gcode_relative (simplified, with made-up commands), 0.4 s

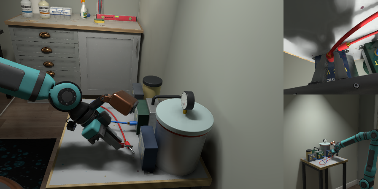R 616 162 47, 69 6 -72, -9 100 0, 14. Camera 700 -333 517, -4 87 -49, 99 9 9

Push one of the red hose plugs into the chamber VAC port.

G91 G1 X11.0 Y3.5 Z-2.6 A0.3 B-0.3 C4.4 S0.0
